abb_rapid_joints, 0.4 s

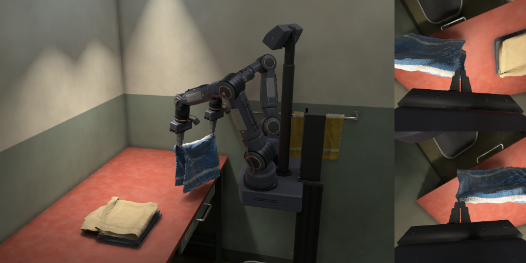R joints -21 9 10 115 -29 65 68, 362 -124 1117, 14 -6 -99, 41 91 0, 2. L joints -20 22 1 97 -21 61 5, 467 110 1117, 14 -6 -99, 41 91 0, 3. Torso joints 583. Base. Camera -132 1782 1768, 28 -91 -32, -96 -28 -2
T_ROB_R: MoveAbsJ [-20.6,8.9,10.4,115.0,-29.0,64.6,68.3], vmax, fine, tool0;
T_ROB_R: g_MoveTo 2.5;
T_ROB_L: MoveAbsJ [-20.3,21.8,0.7,96.5,-20.9,61.5,5.2], vmax, fine, tool0;
T_ROB_L: g_MoveTo 2.8;
Set_torso [582.6];
Set_base [0.0,0.0,0.0];

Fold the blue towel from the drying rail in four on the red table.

T_ROB_R: MoveAbsJ [-18.6,5.6,10.8,117.9,-25.4,64.6,55.1], vmax, fine, tool0;
T_ROB_R: g_MoveTo 0.4;
T_ROB_L: MoveAbsJ [-25.1,15.1,-0.5,106.6,-21.6,62.3,20.3], vmax, fine, tool0;
T_ROB_L: g_MoveTo 0.0;
Set_base [0.0,-0.1,0.0];
